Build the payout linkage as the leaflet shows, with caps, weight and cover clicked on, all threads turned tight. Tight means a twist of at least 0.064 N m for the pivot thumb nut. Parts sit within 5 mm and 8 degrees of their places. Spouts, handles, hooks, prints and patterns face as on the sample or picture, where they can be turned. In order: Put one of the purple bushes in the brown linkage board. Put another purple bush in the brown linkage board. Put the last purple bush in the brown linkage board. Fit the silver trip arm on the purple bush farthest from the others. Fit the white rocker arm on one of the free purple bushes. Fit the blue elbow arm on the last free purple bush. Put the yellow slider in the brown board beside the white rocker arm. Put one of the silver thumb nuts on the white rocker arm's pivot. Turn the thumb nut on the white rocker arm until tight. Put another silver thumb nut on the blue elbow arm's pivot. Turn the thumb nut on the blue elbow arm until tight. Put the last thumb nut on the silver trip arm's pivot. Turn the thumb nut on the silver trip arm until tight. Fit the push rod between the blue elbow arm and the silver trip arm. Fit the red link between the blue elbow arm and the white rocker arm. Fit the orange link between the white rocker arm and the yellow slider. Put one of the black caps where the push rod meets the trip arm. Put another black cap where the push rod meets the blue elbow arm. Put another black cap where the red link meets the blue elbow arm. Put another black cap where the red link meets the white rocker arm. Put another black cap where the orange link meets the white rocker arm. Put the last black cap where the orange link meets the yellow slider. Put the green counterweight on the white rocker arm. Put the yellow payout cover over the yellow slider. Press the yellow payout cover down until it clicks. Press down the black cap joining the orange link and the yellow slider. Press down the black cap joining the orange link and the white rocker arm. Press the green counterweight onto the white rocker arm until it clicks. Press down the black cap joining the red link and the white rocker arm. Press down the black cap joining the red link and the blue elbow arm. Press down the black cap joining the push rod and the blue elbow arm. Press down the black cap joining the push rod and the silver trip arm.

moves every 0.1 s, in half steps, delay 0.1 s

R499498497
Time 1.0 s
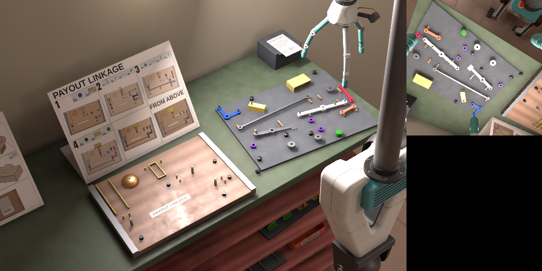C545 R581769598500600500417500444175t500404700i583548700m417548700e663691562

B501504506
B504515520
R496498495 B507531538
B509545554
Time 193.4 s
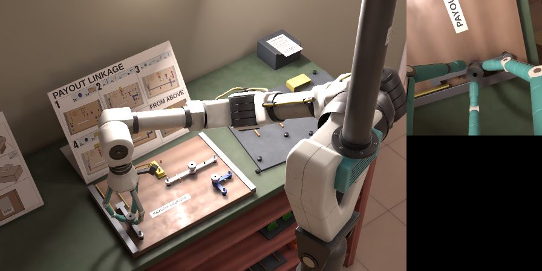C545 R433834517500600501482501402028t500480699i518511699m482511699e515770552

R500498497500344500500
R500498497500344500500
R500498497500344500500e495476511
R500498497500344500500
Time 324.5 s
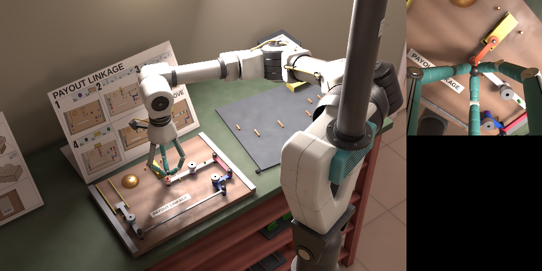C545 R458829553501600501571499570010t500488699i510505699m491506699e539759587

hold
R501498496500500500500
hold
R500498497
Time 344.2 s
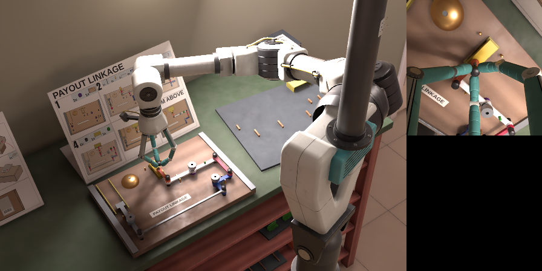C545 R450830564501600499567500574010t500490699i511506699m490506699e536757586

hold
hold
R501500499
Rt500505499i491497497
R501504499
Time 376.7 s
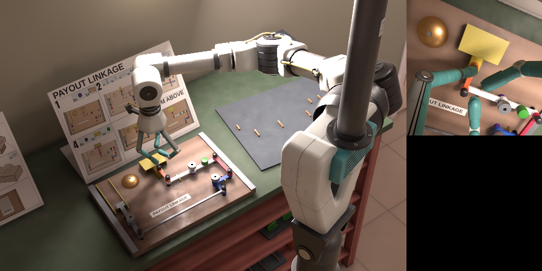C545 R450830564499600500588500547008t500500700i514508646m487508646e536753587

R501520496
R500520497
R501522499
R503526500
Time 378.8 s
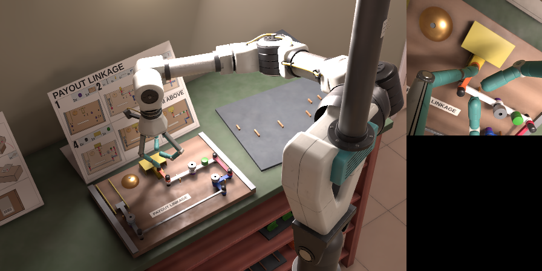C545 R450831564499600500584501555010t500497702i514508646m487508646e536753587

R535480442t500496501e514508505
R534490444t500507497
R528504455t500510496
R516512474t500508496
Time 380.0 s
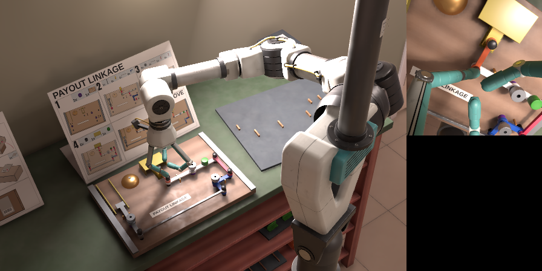C545 R456832553499600500584501554010t500503697i514508646m487508646e539756588

Rt500496503
hold
Rt500493504
hold
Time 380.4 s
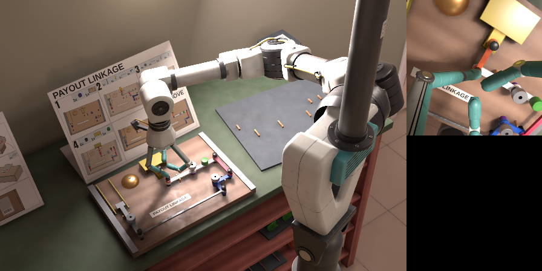C545 R456832553498600500584501554012t500506696i514508646m487508646e539756588

Rt500492505
R509524503
R509506503t500491505
R514486505t500490506
R540476522t500490506
R570470539t500491505
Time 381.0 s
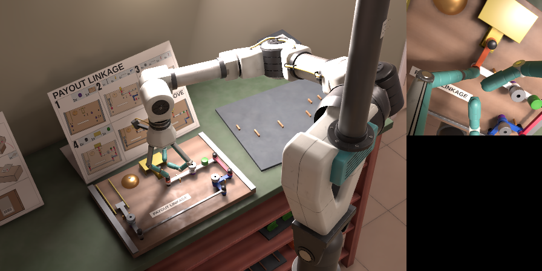C545 R456832553499600500584501554010t500503698i514508646m487508646e539756588

R602474558t500498501
R616484566t500505497
R611496563t500506496
R593504553
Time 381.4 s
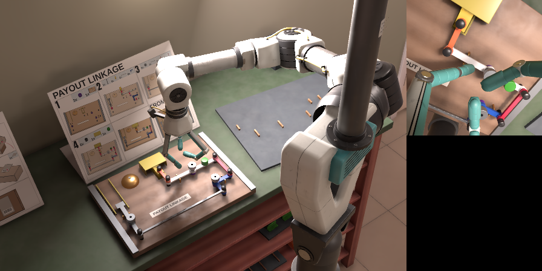C545 R470828562499600500584501554011t500496702i514508646m487508646e553753595

R566512538t500501499
R542518523t500501500
R521522509
R507522501
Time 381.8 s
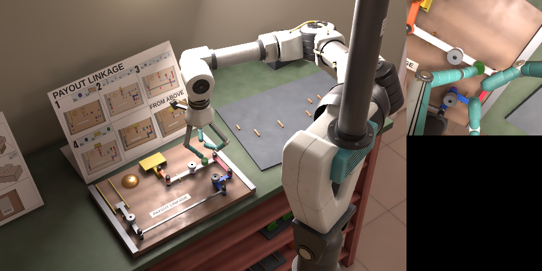C545 R483830570499600500584501554008t500500700i514508646m487508646e567752599

R501518499
R500516497
R500516497
R501522499
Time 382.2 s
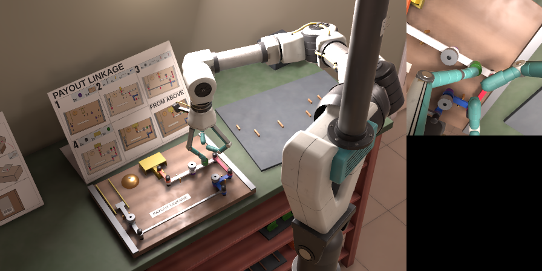C545 R484833570499600500584501554009t500501699i514508646m487508646e568754599

R503526500t500497501
R504530501t500495502
hold
R507526501t500495503
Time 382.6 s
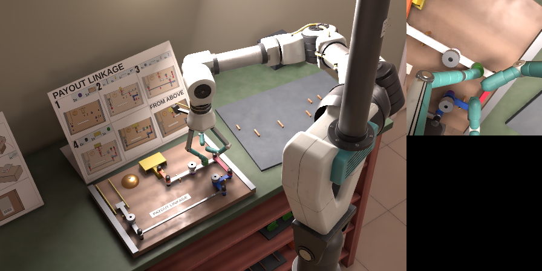C545 R484834570499600500584501554011t500504697i514508646m487508646e568754599

Rt500492505
R509526503t500491506
Rt500490506
Rt500491505
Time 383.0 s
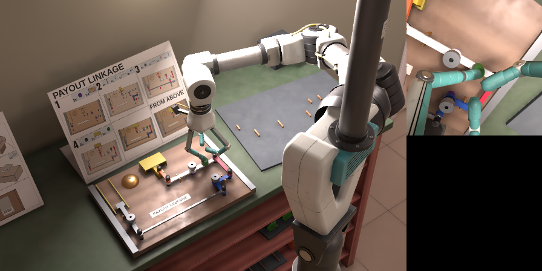C545 R483834570499600500584501554012t500505696i514508646m487508646e568754599

R509514503t500490506
R509494503t500489506
R519476509t500488506
R534464519t500489505
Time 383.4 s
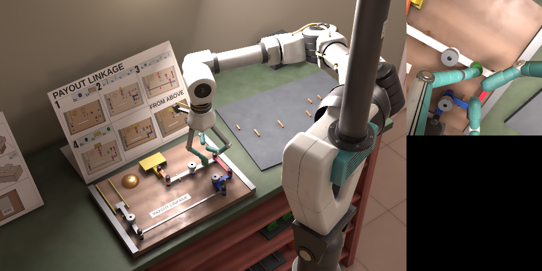C545 R484833570500600500584500554009t500501700i514508646m487508646e568754599

R543466524
R543484521t500504498
R533504515t500507497
R517516505t500507497
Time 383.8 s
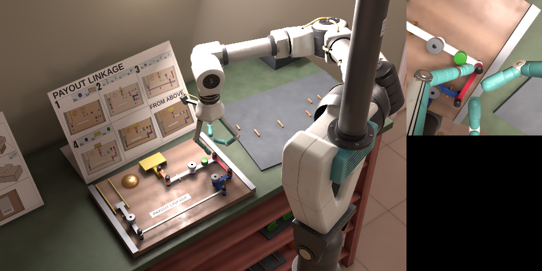C545 R491829574499600500584501554011t500495702i514508646m487508646e575751601

R506518500
R500518497
R500516497
R501522499
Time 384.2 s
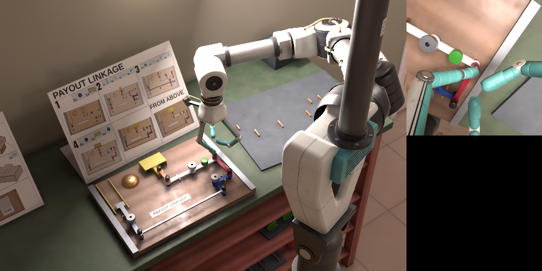C545 R492832575499600500584501554009t500502699i514508646m487508646e577751601

R503526500t500497501
R504530501t500496502
R506532500
R507530501
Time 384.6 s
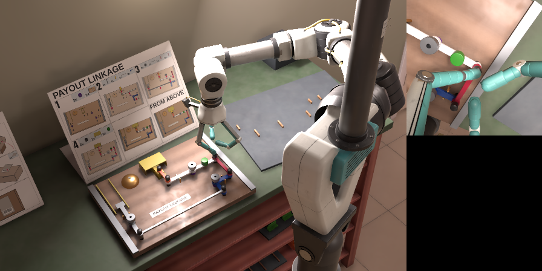C545 R491832574499600500584501554012t500505696i514508646m487508646e577752600

hold
Rt500490506
Rt500489507
Rt500487507
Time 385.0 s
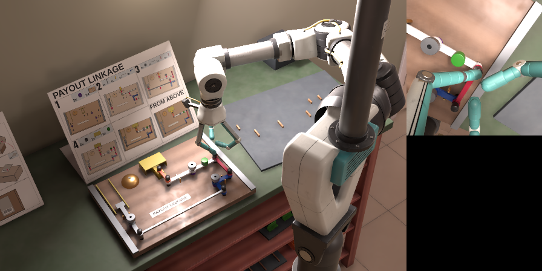C545 R491833574499600500584501554012t500506696i514508646m487508646e576752600

R509524503t500488506
R509508503t500487506
R511488497t500487507
R526476470t500487507
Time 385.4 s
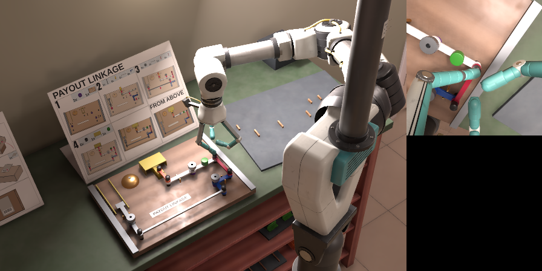C545 R491832575499600500584501554011t500504697i514508646m487508646e577752601

R541470437t500488505
R551476414t500492503
R554486411t500506497
R543502428t500510495
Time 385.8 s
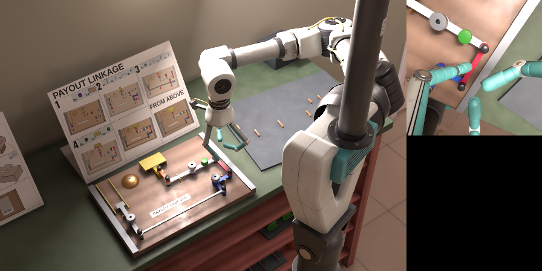C545 R498828566499600500584501554015t500489705i514508646m487508646e579751601

R531512450t500509496
R516516471
R508518486
R503518494
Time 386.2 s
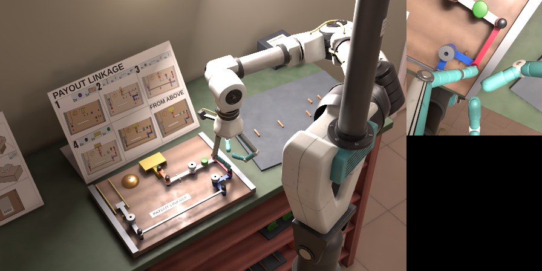C545 R503830558499600500584500554008t500500700i514508646m487508646e581753600

R500516497
R500518497
R501522499
R503528500t500497502
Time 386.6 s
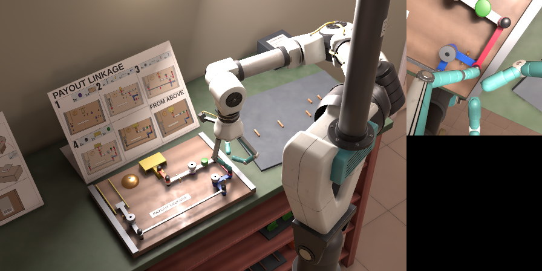C545 R503832558499600500584501554010t500503698i514508646m487508646e581754600

R504530501t500495503
R506530503
Rt500493504
Rt500492504
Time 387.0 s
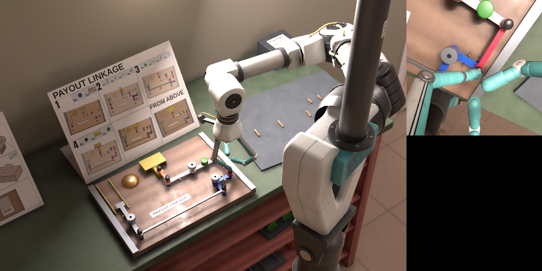C545 R502832557499600500584501554012t500506696i514508646m487508646e581754600

Rt500491505
Rt500488506
Rt500487507
R509516503t500486507
R509498503t500486508
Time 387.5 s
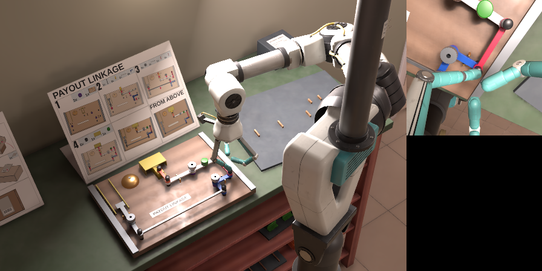C545 R502833557499600500584501554012t500505696i514508646m487508646e581754600

R506482497500490497500t500488507
R498474484500472497500t500487506
R491474466500446500500
R485478452500426500500t500501499
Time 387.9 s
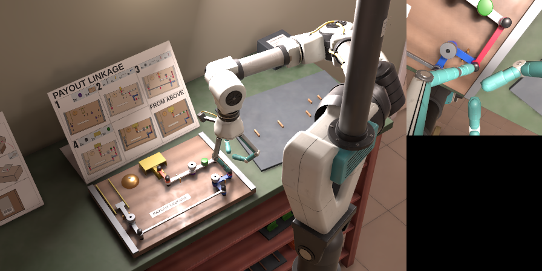C545 R503830557500600500579500561014t500492704i514508646m487508646e580753600

R484486447500408500500t500508497
R484492447500396500500t500508496
R486496451500388500500
R489500456500386500500t500502499
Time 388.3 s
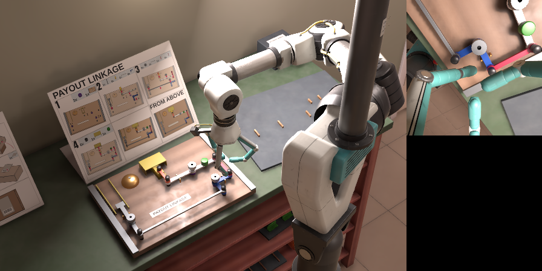C545 R500828549500600500538500592009t500499700i514508646m487508646e573752600

R489502462500388500500
R492504468500392500500
R494506475500404500500
R497508483500418500500
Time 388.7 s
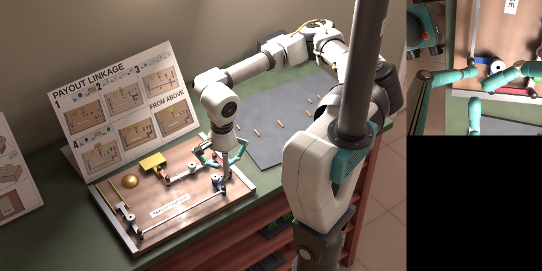C545 R498829543500600500476500597008t500500700i514508646m487508646e567751600

R498512490500440500500
R498514496
R500516497
R500516497
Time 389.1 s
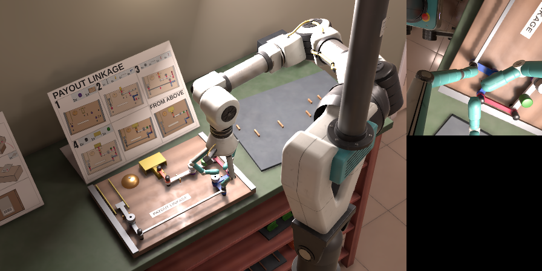C545 R498831542500600500446500584008t500500700i514508646m487508646e565750599

R500516497
R500520497500500500500
R500524500
R499530501t500497502
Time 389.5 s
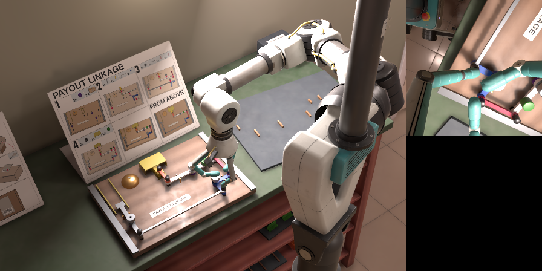C545 R498832542500600500446500584010t500503698i514508646m487508646e565751599

R497530503
hold
R497528503t500492505
Rt500490506
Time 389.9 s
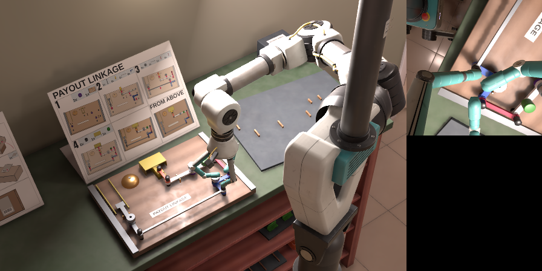C545 R499833541500600500445500584012t500506696i514508646m487508646e565752599

Rt500489507
Rt500488507
R497524503t500490506
R497506503t500488506e507494504
R493488502t500487507
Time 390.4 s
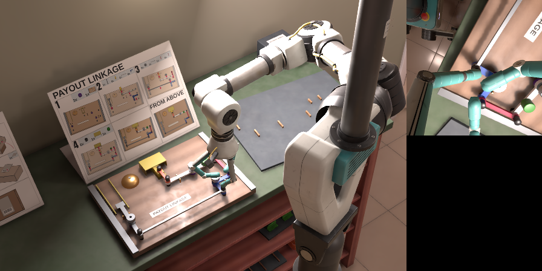C545 R498832541500600500445500584012t500506696i514508646m487508646e565752599

R468476484t500486507
R441470461t500488505
R408474435t500492503
R383482420t500505498
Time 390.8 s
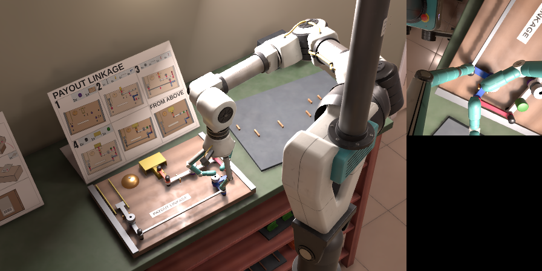C545 R494830540500600500446500584014t500492704i514508646m487508646e560750598

R370492410t500509496
R366496409t500508496
R366498409t500504498
R367498410
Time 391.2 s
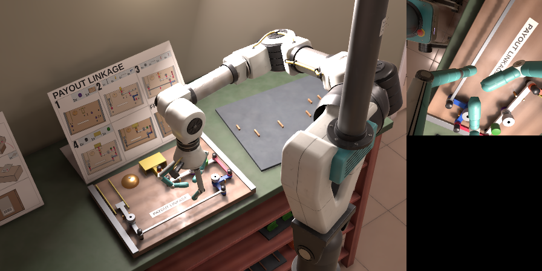C545 R477828529501600500446501584010t500498701i514508646m487508646e537752588

R375498414
R385498421
R401498433
R418500444
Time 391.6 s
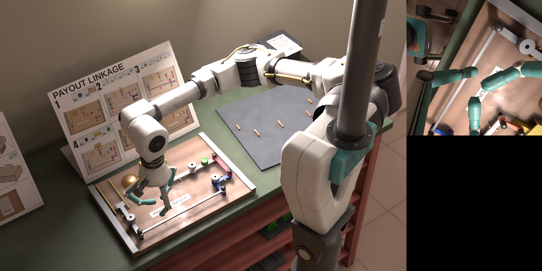C545 R453828513501600500446501584008t500500700i514508646m487508646e518752573

R439506459
R461512471
R480518486
R493518493
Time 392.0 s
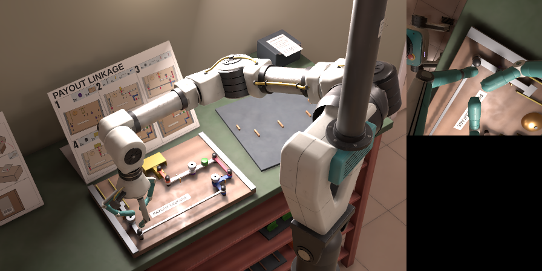C545 R441829506501600500446501584008t500500700i514508646m487508646e509752563

R498518496
R500518497
R500518497
R500522500
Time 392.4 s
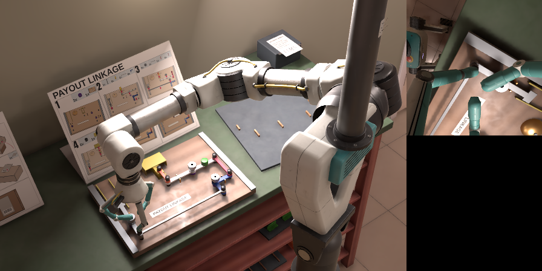C545 R440831505500600500446500584009t500501699i514508646m487508646e508753562

R500528500t500498501
R499532501t500496502
hold
Rt500495503
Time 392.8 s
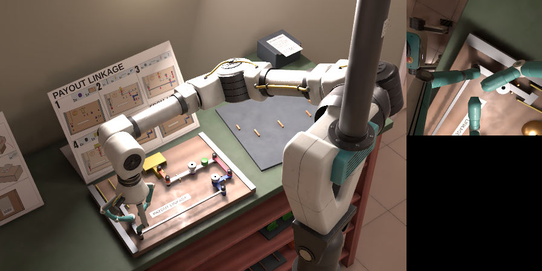C545 R440832504500600500446500584011t500504697i514508646m487508646e508753561

hold
hold
R497532503t500493504
R496534504t500493505
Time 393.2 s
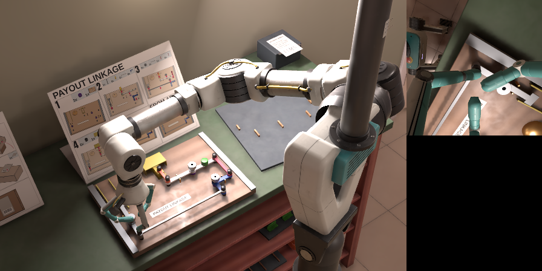C545 R441832504500600500446500584012t500505696i514508646m487508646e508753561

Rt500492505
R497534506t500491506
Rt500490507
hold
Rt500489507
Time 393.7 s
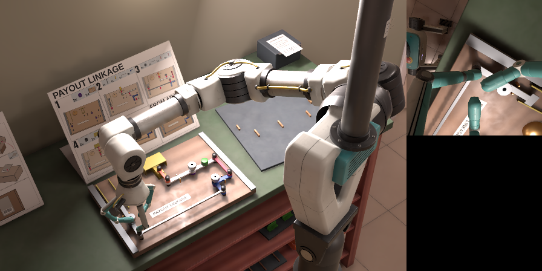C545 R441833504500600500446500584012t500506696i514508646m487508646e508753561

Rt500487507
R496524507
R496506507t500486507
R497476506t500486507
R499442501500502500500t500486507e500478514
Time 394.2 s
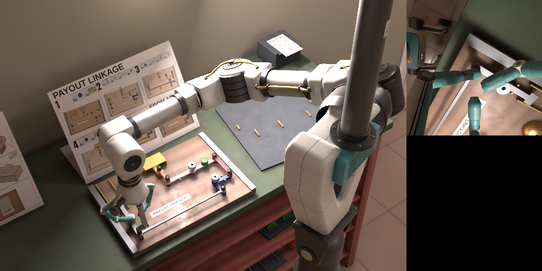C545 R440832504500600500446499584011t500504698i514508646m487508646e508753561

R501402499500506500500
R504366498500514500500t500503498
R504350504500520500500t500508496
R502344510500526500500t500508496
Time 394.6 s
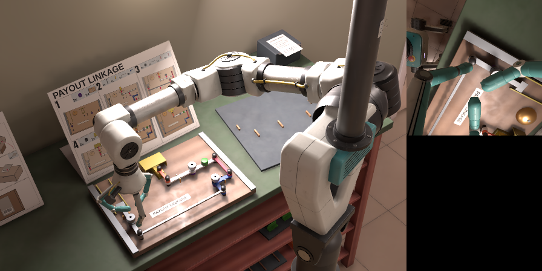C545 R440820505500600500448500586013t500492704i514508646m487508646e507748563

R499344521500530500500
R497346533501534499500e499404521
R494370555501536499500e508412527
R491408582501538499500e519432535
